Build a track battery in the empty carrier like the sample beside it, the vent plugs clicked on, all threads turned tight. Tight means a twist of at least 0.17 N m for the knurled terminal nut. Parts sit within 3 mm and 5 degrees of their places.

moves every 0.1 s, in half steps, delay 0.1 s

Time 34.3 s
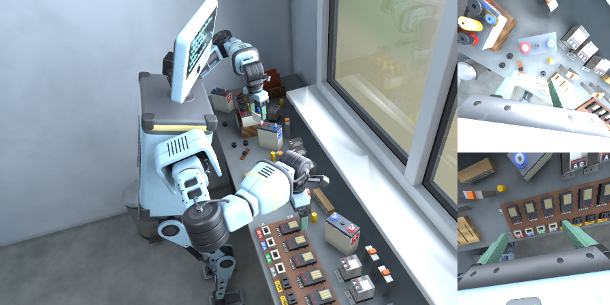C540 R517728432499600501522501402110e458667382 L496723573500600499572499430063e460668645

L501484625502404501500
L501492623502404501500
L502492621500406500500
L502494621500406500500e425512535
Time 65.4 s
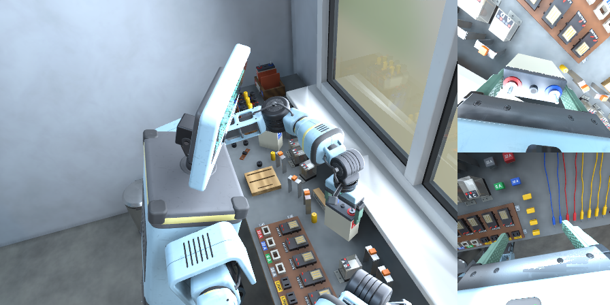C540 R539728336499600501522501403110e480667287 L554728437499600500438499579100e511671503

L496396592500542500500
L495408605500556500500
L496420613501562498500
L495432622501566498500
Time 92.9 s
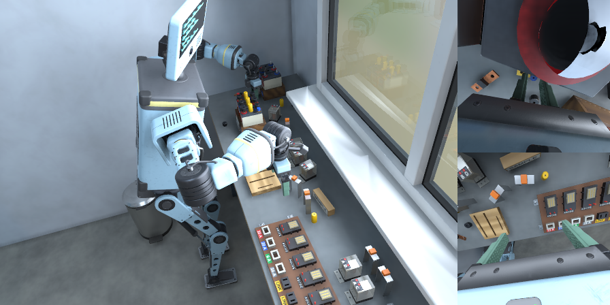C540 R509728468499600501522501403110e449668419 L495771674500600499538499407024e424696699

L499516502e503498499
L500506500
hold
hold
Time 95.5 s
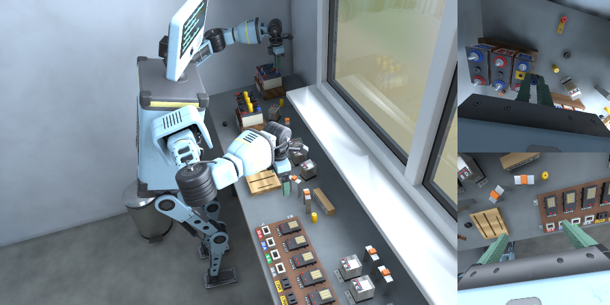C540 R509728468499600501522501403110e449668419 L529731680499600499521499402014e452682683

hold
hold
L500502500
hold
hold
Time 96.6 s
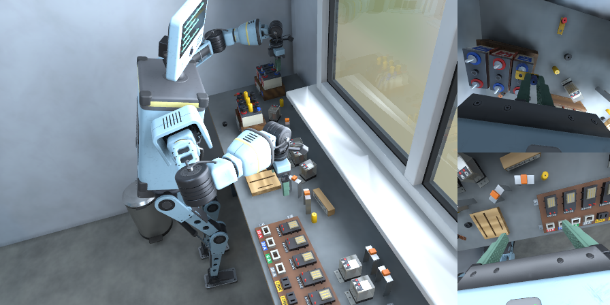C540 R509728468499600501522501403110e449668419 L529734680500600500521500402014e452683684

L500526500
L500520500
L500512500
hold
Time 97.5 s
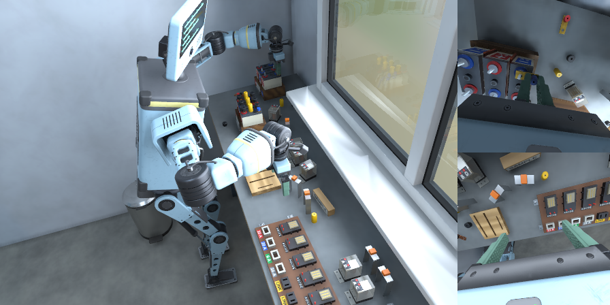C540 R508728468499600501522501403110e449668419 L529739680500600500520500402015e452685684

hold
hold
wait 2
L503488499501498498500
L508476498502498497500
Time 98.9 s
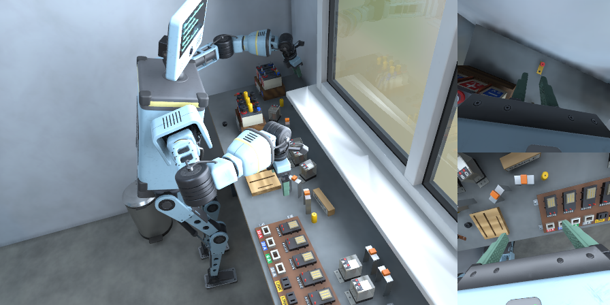C540 R509728468499600501522501403110e449668419 L560746672535592520543504410025e465691671

L538570494509488473500
L520548497505492482500
L507524499501496489500
hold
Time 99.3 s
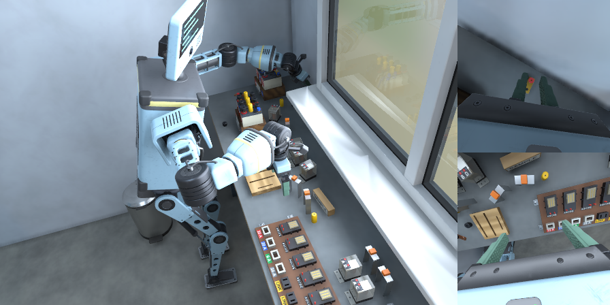C540 R509728468499600501522501403110e449668419 L567760671548583529551500414025e466697668

hold
hold
hold
hold
L500508500
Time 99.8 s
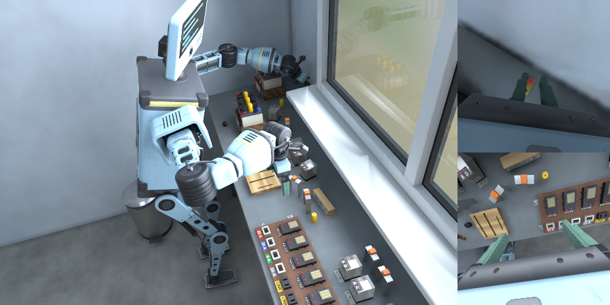C540 R509728468499600501522501403110e449668419 L567760671549583528551499414025e466697669

L500518500502500501500
L500532500
L502540501
L502542501
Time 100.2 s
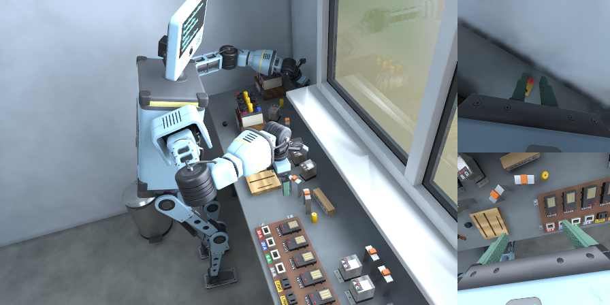C540 R508728468499600501522501403110e449668419 L567766671548583529551500414025e467701667

L500538500
L500526500
L500516500
L500506500
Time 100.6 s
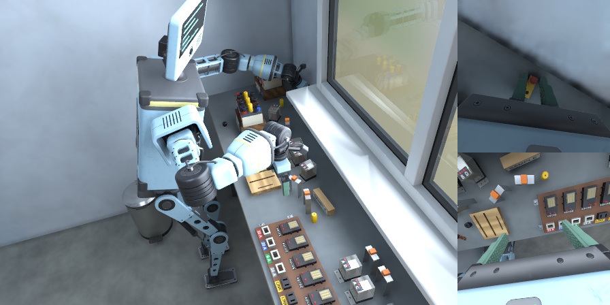C540 R508728468499600501522501403110e449668419 L567772671548583529551500414025e467704665

hold
L500500500500500500475
hold
hold
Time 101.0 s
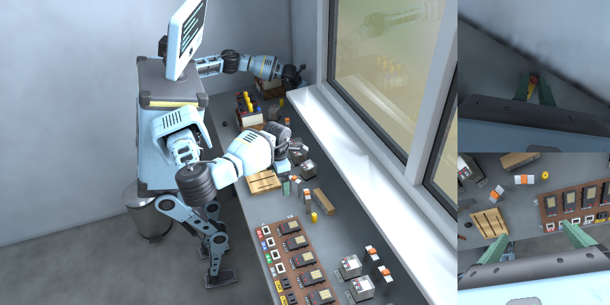C540 R508728468499600501522501403110e449668419 L567772671549582529551500414014e467704665

hold
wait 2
L500486500499498502500
L497466501499492502500
L492434507494480503500
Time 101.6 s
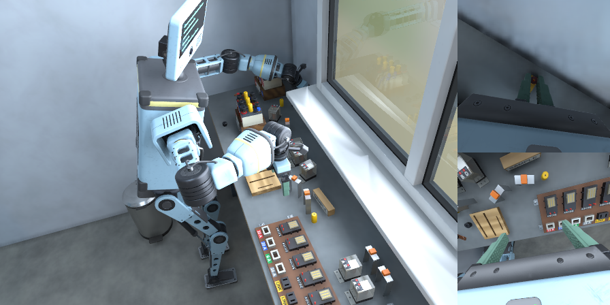C540 R509728468499600501522501403110e449668419 L567770671548583529553500415013e468704665

L480410514489466507500
L466394524488454509500
L449394533488448509500
L435402546490444510500
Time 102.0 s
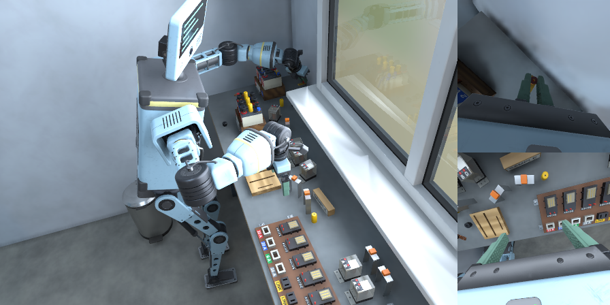C540 R509728468499600501522501403110e449668419 L560748676532588535577497436013e466691669

L422416557492442509500
L411430564496440507500
L403442569501440507500
L398454573503442506500
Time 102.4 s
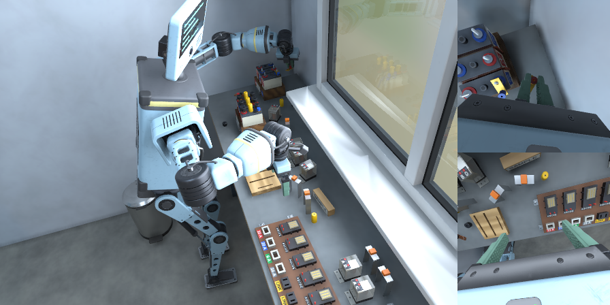C540 R508728468499600501522501403110e449668419 L542732689511590541597500475013e459682677

L392466577506442506500
L391478578509440505500
L391490578511442504500
L396506574514446503500
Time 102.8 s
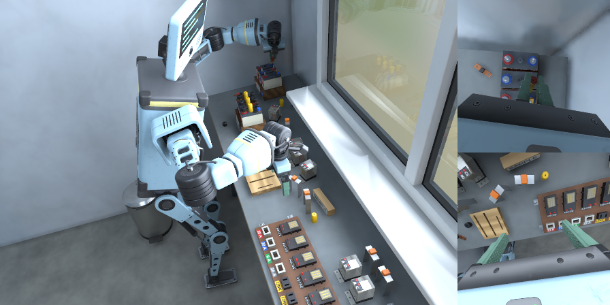C540 R508728468499600501522501403110e449668419 L519726706489588547598503518013e448680686

L408518565517450503500
L434522548513462501500
L461518528509478500500
L483510513504490500500
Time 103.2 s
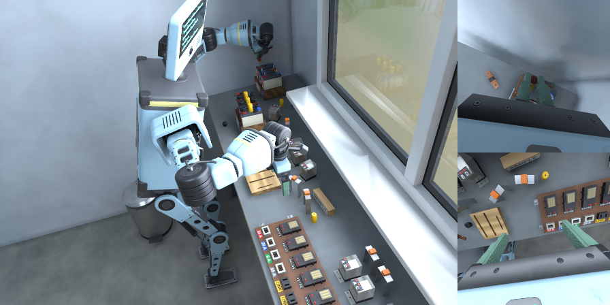C540 R508728468499600501522501403110e449668419 L505730716476583549590501543013e442682691

L496504502
hold
hold
L500500500
hold
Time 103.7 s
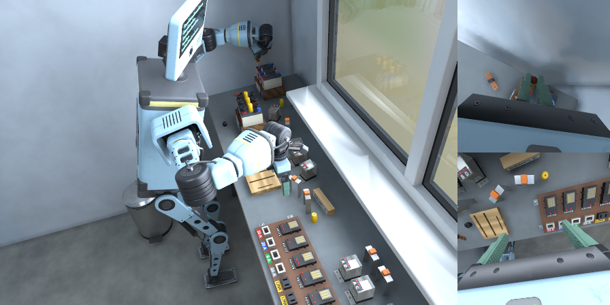C540 R508728468499600501522501403110e449668419 L504731717474583550589500546013e441683691

hold
L501500498500494500500
L501500498500488500500
L501500498502486501500
L501500498502486501500
hold
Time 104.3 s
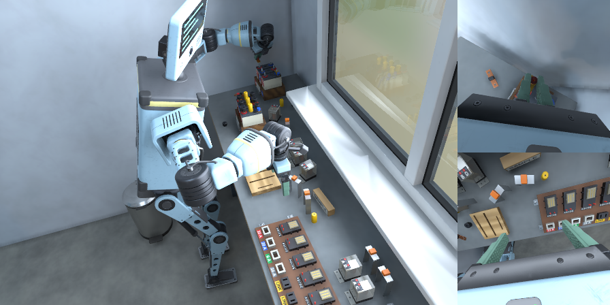C540 R509728468499600501522501403110e449668419 L504731717470582548585500553013e444683690

hold
hold
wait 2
L500502500
L500506500498498499500e503496499
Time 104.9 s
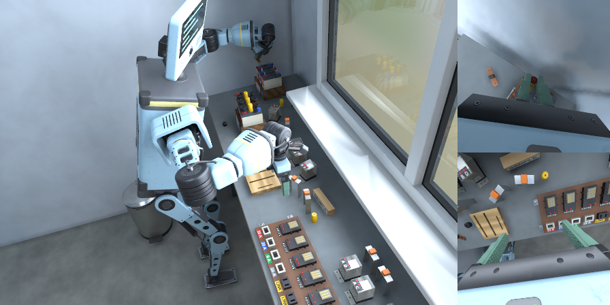C540 R509728468499600501522501403110e449668419 L504731717469582547584500555013e444683689

L499514502e503498499
L499520502
L500526500
L500526500
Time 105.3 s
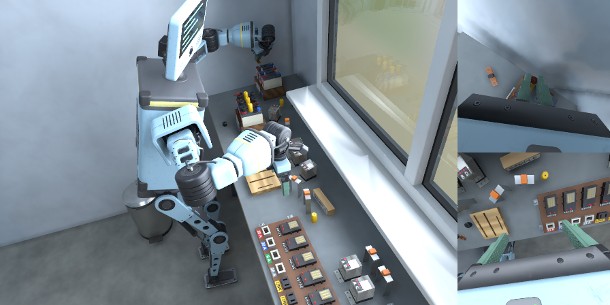C540 R508728468499600501522501403110e449668419 L504734717469583546583500556013e444684689

L500518500
L500512500
hold
L500502500
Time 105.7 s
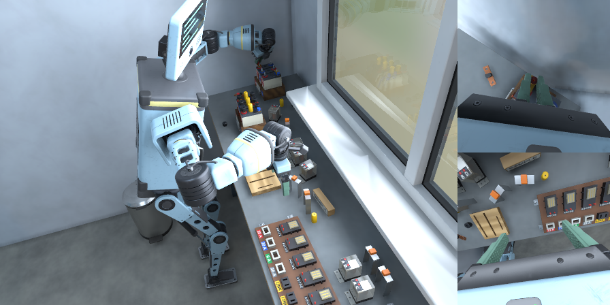C540 R508728468499600501522501403110e449668419 L504738717469583546583500556013e444685689

hold
hold
L500500500499500502510
L500500500499500502509
hold
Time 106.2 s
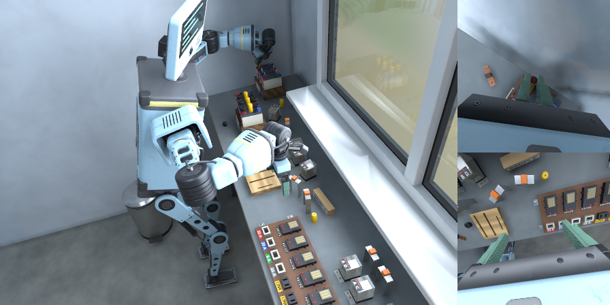C540 R508728468499600501522501403110e449668419 L504738717468583546583501556023e445685689

hold
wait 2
L499486497
L499470490497502501509
L493452464495506501500
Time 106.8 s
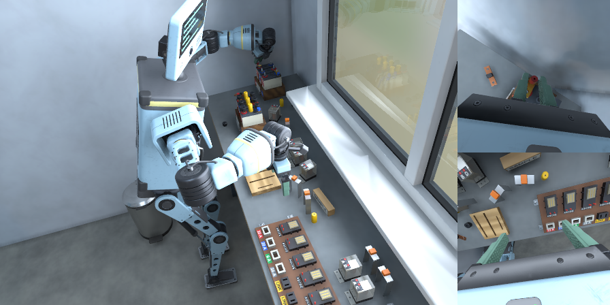C540 R509728468499600501522501403110e449668419 L504735716468583546583502555026e444684689

L487442433493512501500e479458509
L482446402488516500500e476436505
L479458380486520501500e480430498
L475470371486522501500e486432492
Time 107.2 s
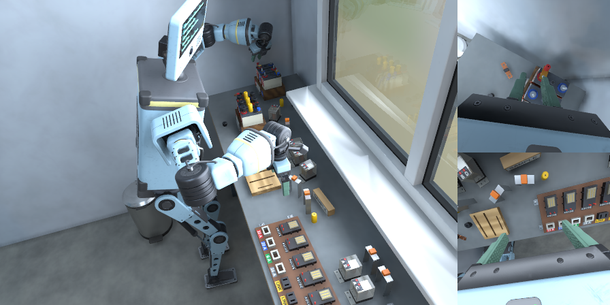C540 R508728468499600501522501403110e449668418 L500724697473586543589506544031e440672690

L473478365486522501500e495446488
L473482365486520501500e505460487
L475484366486522501500e512458475
L474490363486522501500e520462472
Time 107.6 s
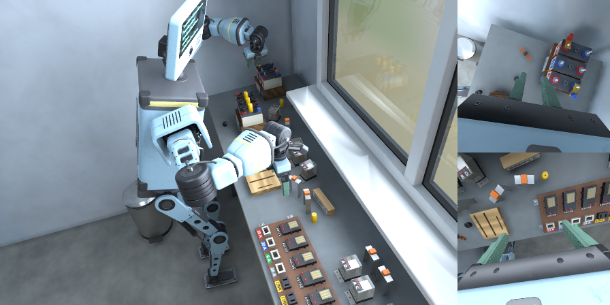C540 R508728468499600501522501403110e449668418 L494720668480590539596509528031e440662687

L474494363488522500500
L474498363488522500500
L475502362487524499500
L475506362487524499500e550480448
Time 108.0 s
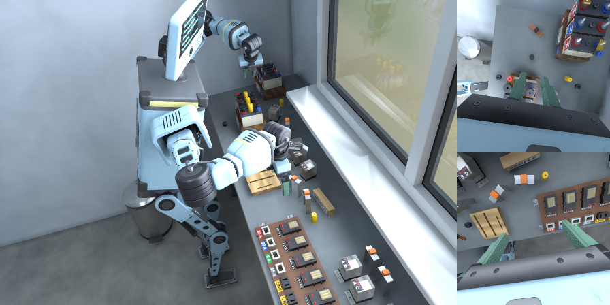C540 R508728468499600501522501403110e449668418 L488719639486593534599511510031e447657680

L475510362488524500500e555480439
L475514362489524499500e559486432
L475524362489524499500e562492423
L478530365490524497500
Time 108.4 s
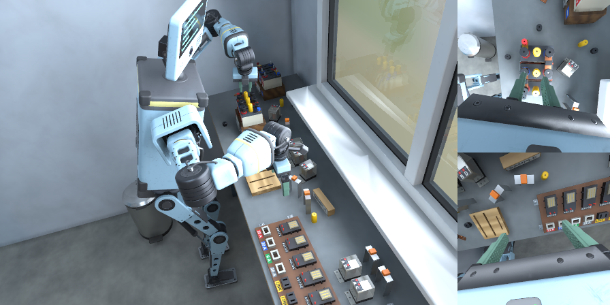C540 R509728468499600501522501403110e449668418 L483722610493595530599510491031e460653665

L476540369489524499500
L476550372490524497500e564532408
L478562377490524497500e560540403
L481578388490524497500
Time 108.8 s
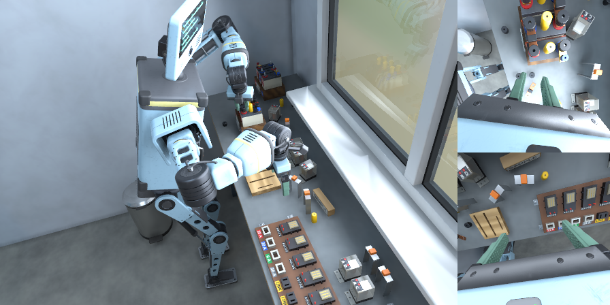C540 R509728468499600501522501403110e449668418 L478732584500597525596507473031e473658645

L483592405491524495500
L488604424491524495500
L492610445493522496500
L495588468495518497500
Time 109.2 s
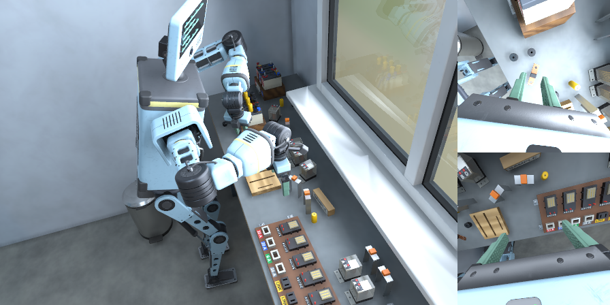C540 R508728468499600501522501403110e449668418 L475753567507598519590502457031e481671628

L498558483497512498500
L499528493
hold
hold
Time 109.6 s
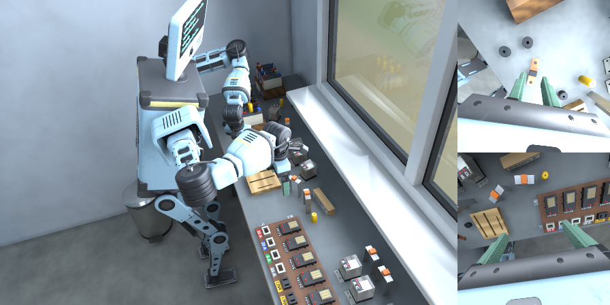C540 R508728468499600501522501403110e449668418 L474761565509598517588501452031e482676625

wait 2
L500508500e499496497
L500518500
L500530500501502498500
L500542500
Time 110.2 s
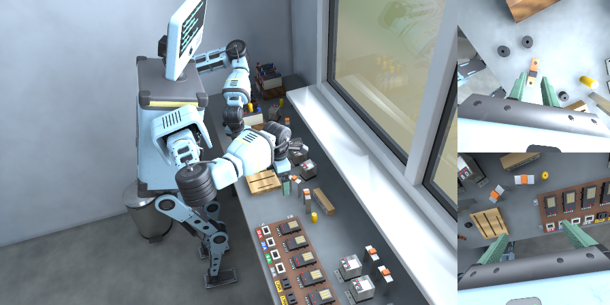C540 R508728468499600501522501403110e449668418 L474765565509598518588501452031e482677624

L502544501
L500540500498500499500
L500526500
L500514500
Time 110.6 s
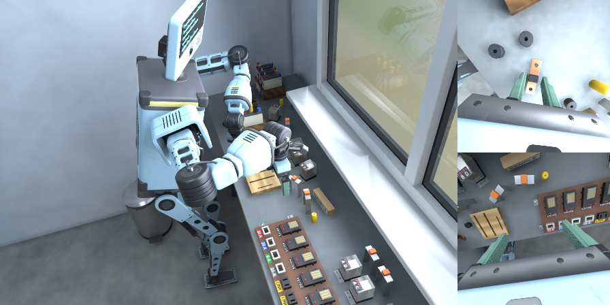C540 R509728468499600501522501403110e449668418 L474773565510598517587500452031e482683623

L500506500
L500502500
hold
L500500500500500500469
hold
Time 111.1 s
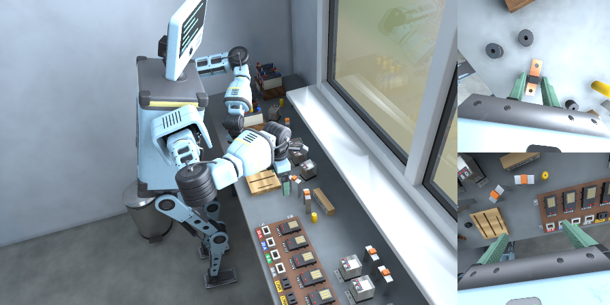C540 R508728468499600501522501403110e449668418 L474773565510598517587500452031e483683623

hold
hold
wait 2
L501484503
L502464504500498500500
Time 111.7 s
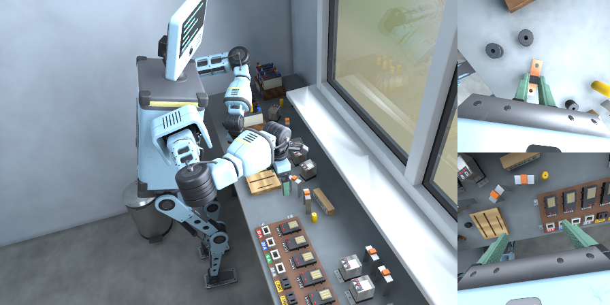C540 R508728468499600501522501403110e449668418 L474773565510598517587500452019e482683623

L505430507498494499500
L504400514498490499500
L507382527500488500500
L512380539501486503500e474426559
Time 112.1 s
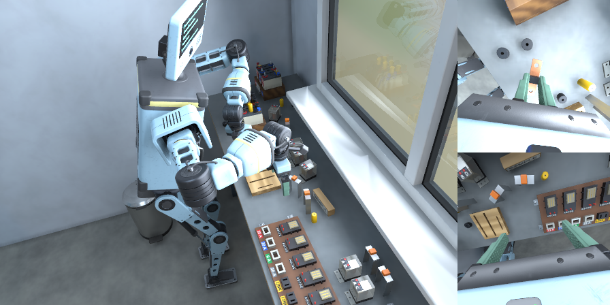C540 R509728468499600501522501403110e449668418 L475756567510598516590499456019e480671631

L517386556499486502500e465432570
L523396568500486500500e459444580
L528406585500486500500e450454591
L532420594502486501500e447464589
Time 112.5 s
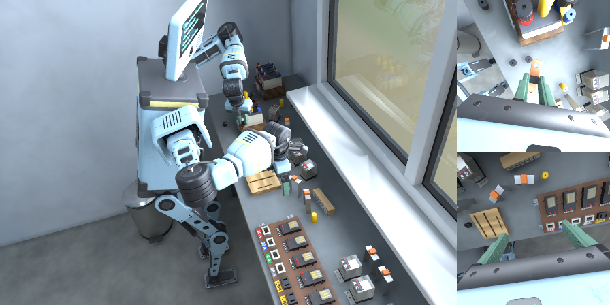C540 R509728468499600501522502403110e449668418 L479735578508598517593499465019e474660644

L536432603502484501500
L537442609500484500500
L538454616500486500500
L540464619502486501500
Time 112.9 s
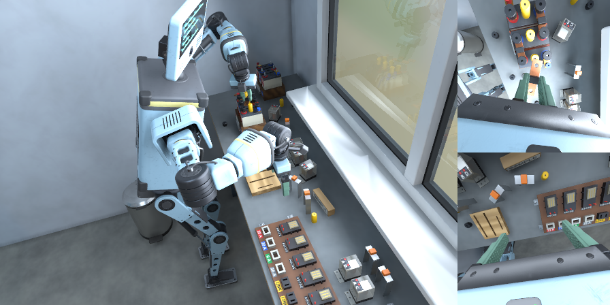C540 R509728468499600501522502403110e449668418 L488718603505598517597499476019e458656669

L542472620502484501500e442510566
L542478620502486501500e445510556
L541486622503486499500e453516547
L541494622503486499500e458520541
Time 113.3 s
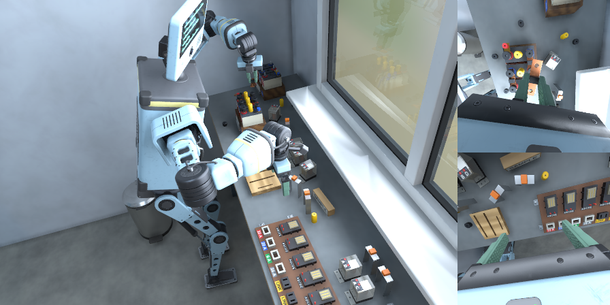C540 R509728468499600501522501403110e449668418 L497712629502598518599500487019e446659681

L543500623500486500500e465520533
L543502623500486500500
L543510623503484499500
L543516623503484499500
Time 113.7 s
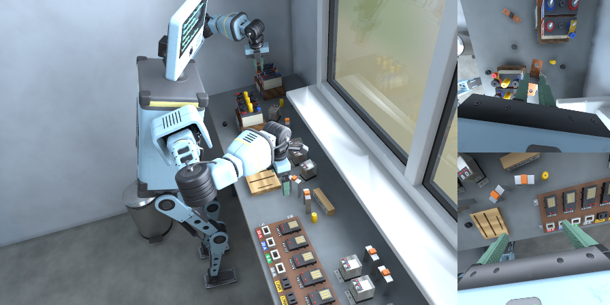C540 R508728468499600501522501403110e449668418 L506712656500598518600500498019e440664688

L544522621503486499500
L544526621503486499500
L541534618503486499500e516516496
L540542615503486499500
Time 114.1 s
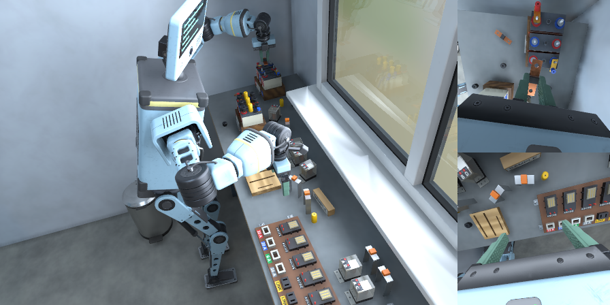C540 R508728468499600501522501403110e449668418 L514716679498598518600501508019e440667689

L539552605503486499500
L535560591503488499500
L525550560504492498500
L515536534502494497500
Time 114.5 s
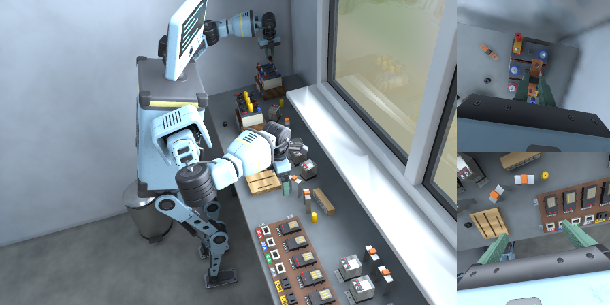C540 R509728468499600501522501403110e449668418 L522727702496598518598501518019e447673686

L509518512
hold
hold
hold
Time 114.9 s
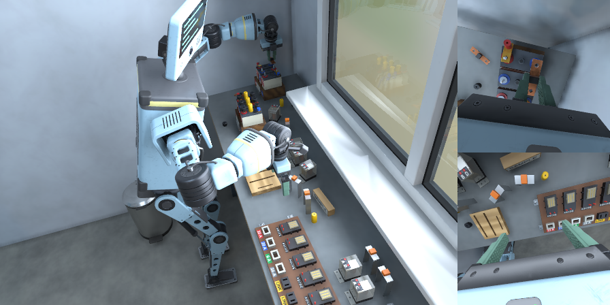C540 R508728468499600501522501403110e449668418 L524731707497598519598499521019e449676685

hold
L500500500
hold
L500504500
L501508498
L501516498501500503500
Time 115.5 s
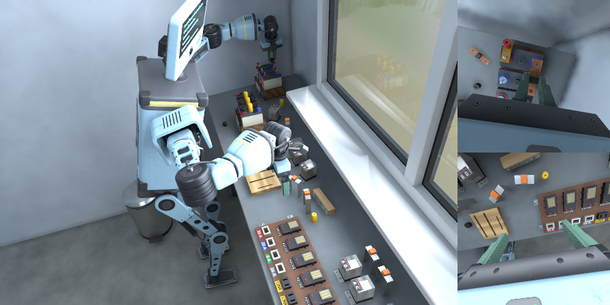C540 R508728468499600501522501403110e449668418 L524732707497598519598499521019e449676685

L501520498
L500526500
L500526500500502500500
L500522500
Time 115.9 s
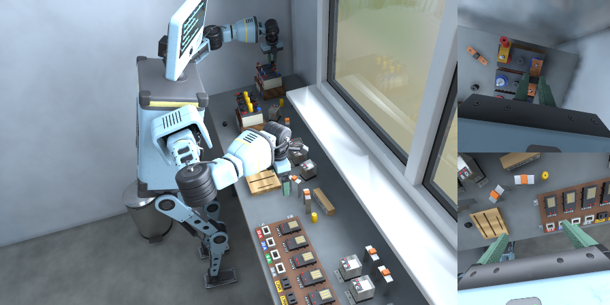C540 R509728468499600501522501403110e449668418 L524737707495598519598501521019e450678685

L500512500
hold
hold
L500502500500500500510
L500502500500500500507
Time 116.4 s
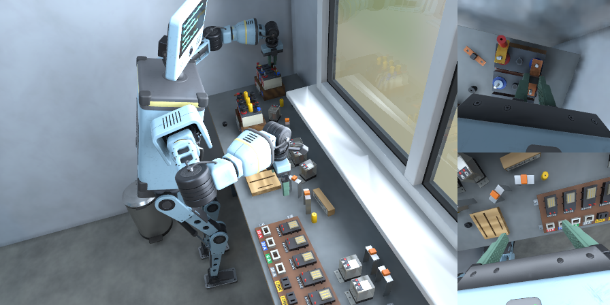C540 R508728468499600501522501403110e449668418 L524739707496598519598500520019e450679685

hold
L500500500
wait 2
L500488500500496500500
L496474500500488500500
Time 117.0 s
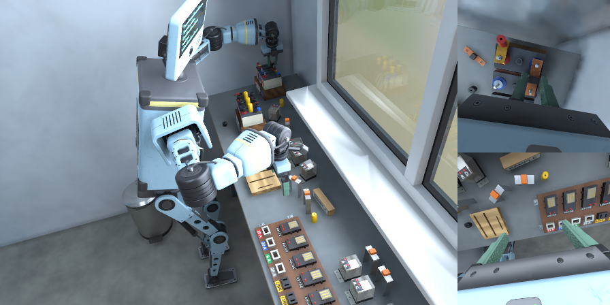C540 R508728468499600501522501403110e449668418 L524739707496598519598500521026e450679685

L486460497502466497500
L480458495503450495500
L484472496500462496500
Le494510506
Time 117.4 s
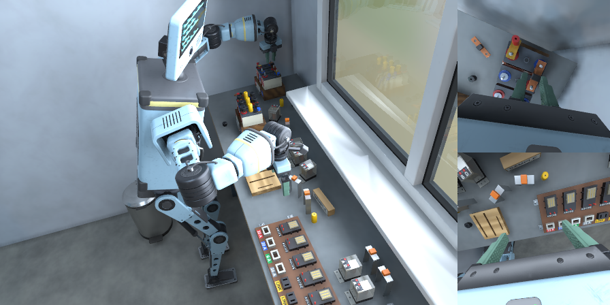C540 R509728468499600501522501403110e449668418 L521732706493598519591498542026e448676686

L500502500500498500500e500524504
Le502528504
L500498500e501524503
Le501526503
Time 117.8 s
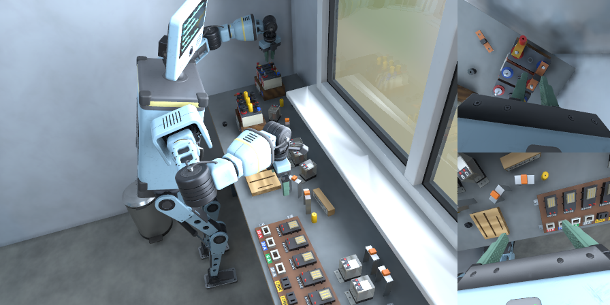C540 R509728468499600501522501403110e449668418 L521731706493598519588497548026e448681687

L500498500500500500505e502522501
L486498497504474498500e491512508
L466492492507434492500e471500518
L449490489506410490500
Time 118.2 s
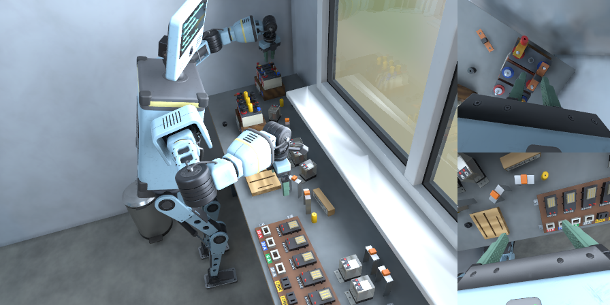C540 R509728468499600501522501403110e449668418 L518731705492598519580495560031e445684689

L443496486507404488500
L443506486510402490500
L443506486512400491500
L445510487512400491500
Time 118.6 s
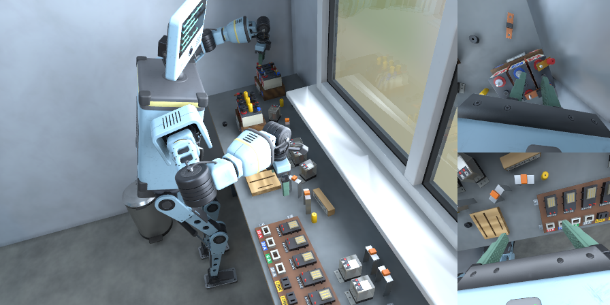C540 R508728468499600501522501403110e449668418 L508730703487598518529486595031e438685693

L445514487514400492500
L445518487517402491500
L448522486517402491500e462506515
L450526487518402492500e465504512
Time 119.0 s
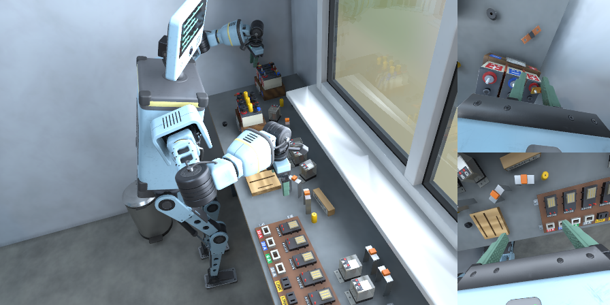C540 R509728468499600501522501403110e449668418 L494733700481597517449476583031e427687698

L451526488521402491500
L453532489523402492500
L458536490523404492500
L461540492525404493500
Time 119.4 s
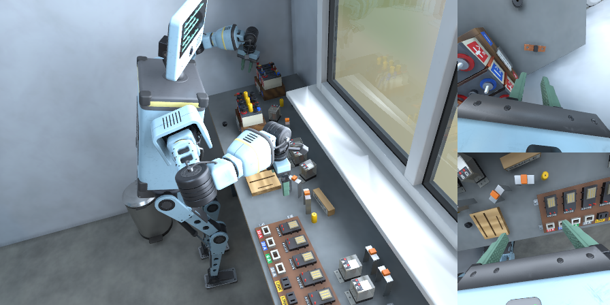C540 R508728468499600501522501403110e449668418 L485739698476596516409472532031e422689700

L466542492527404493500
L472546493527404493500
L475548495529404493500
L480550495531406494500e498510499
